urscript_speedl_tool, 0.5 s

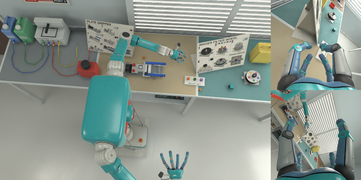R 137 1282 68, 0 7 100, 93 -36 3, 126, tips 0 -73 123, 72 0 123, 0 72 123, -72 0 123. L 286 1618 836, 82 57 -2, 56 -80 -23, 32, tips 0 22 123, 23 0 123, 0 -23 123, -23 0 123. Base. Camera 1814, -6 94 33, 100 6 0

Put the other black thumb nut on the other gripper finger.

speedl(in_tool([0.000, 0.000, 0.000, 0.00, 0.00, 0.00]), a=5) # right
rq_move(0) # right
set_thumb([0.000, 0.000, 0.000]) # right
set_index([0.000, 0.000, 0.000]) # right
set_middle([0.000, 0.000, 0.000]) # right
set_ring([0.000, 0.000, 0.000]) # right
speedl(in_tool([0.029, -0.059, -0.002, 0.25, -0.02, -0.44]), a=5) # left
rq_move(179) # left
set_thumb([0.000, 0.006, 0.000]) # left
set_index([0.006, 0.000, 0.000]) # left
set_middle([0.000, -0.006, 0.000]) # left
set_ring([-0.007, 0.000, 0.000]) # left
set_base([-0.002, 0.000, 0.000])
